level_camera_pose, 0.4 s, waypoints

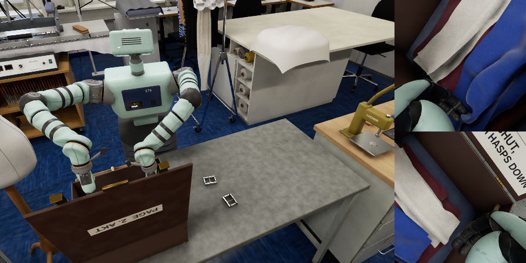R -403 743 611, -22 92 32, 32 37 -87, 22, tips 13 22 104, 18 57 106, 3 56 105. L -210 870 750, -8 88 48, -39 -47 80, 29, tips 13 -18 104, 18 -60 105, 3 -60 105. Base. Camera 935, -1 61 80, 100 2 0
R399686403478592532532537413022t500500500i500500500m500500500 L447717437492588548461453580029t500500500i500500500m500500500 B500500500

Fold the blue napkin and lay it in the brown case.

L446717441490585552462448577029t501500500
